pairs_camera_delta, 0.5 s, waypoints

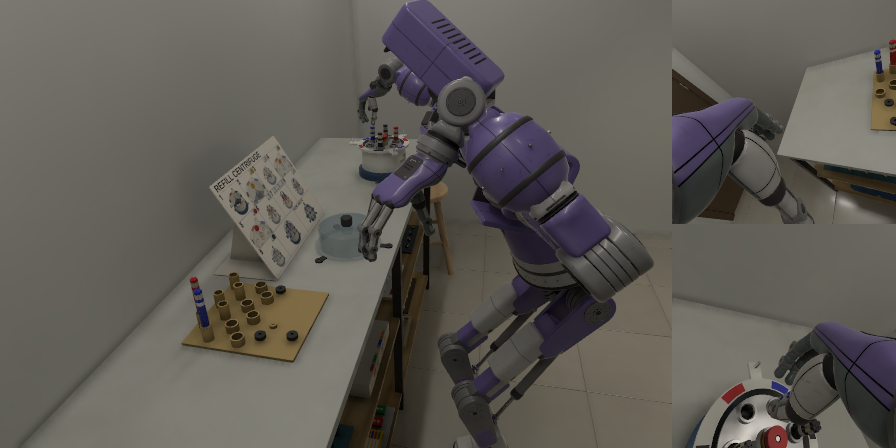R 123 -386 1885, 6 87 48, -62 -35 71, 27, tips 15 26 125, 24 67 125, 6 68 125, -10 40 66. L 98 22 805, 7 89 45, 91 -25 33, 96, tips 15 12 123, 21 -106 124, 4 -106 125, -13 -107 122. Base. Camera 731, -7 -89 -45

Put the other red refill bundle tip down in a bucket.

R: position x=-69 y=+72 z=-171 rotation rx=-2.2 ry=-15.6 rz=-8.8 grip=-1 thumb thumb_x=+0 thumb_y=+0 thumb_z=-1 index index_x=+0 index_y=+0 index_z=+0 middle middle_x=+0 middle_y=+0 middle_z=-1 ring ring_x=+0 ring_y=+0 ring_z=+0 | L: position x=+0 y=+0 z=+0 | base forward=+0 left=+0 turn_left=+0.0
